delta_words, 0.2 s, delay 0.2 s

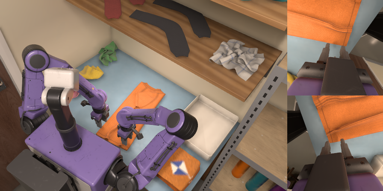R -40 1126 648, 0 100 -1, 53 0 85, 36. L -181 1122 748, 1 100 0, -50 1 -87, 36. Base. Camera 1189, 3 76 65, 100 -4 0

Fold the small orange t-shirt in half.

R down 17 near 1 ccw 2 open 4 L left 12 down 21 near 14 tipnear 1 tipleft 1 open 3
